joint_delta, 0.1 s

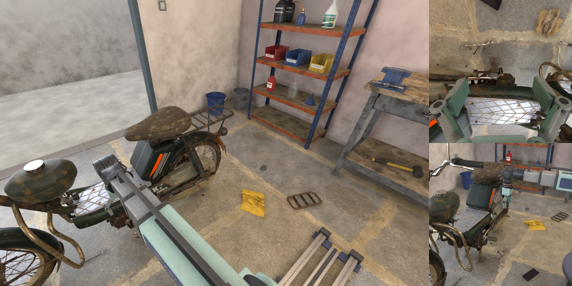R joints -5 93 75 75 0 -93 5, 658 51 654, 0 0 -100, 0 100 0, 96. Torso joints 360. Base. Head -42 36. Camera 20 112 1365, 60 -54 -59, -67 -75 0

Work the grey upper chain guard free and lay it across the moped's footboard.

B497435504
